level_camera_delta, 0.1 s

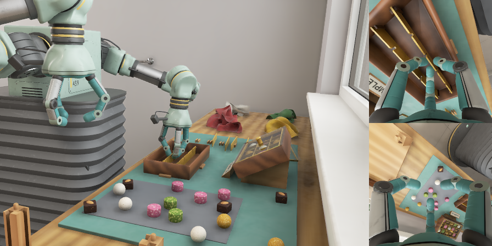R -216 154 646, 1 100 1, 23 -1 97, 44, tips 0 -30 132, 26 15 132, -26 15 132. L -22 342 1049, -7 100 -6, -94 -5 35, 13, tips 0 15 147, 12 -8 147, -11 -7 147. Base. Camera 384, 1 22 97, 100 -4 0

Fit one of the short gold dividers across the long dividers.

R500500500500500500501t500500500i500500500m500500500 L501494502500500500502t500500500i501499500m498499500 B500500500
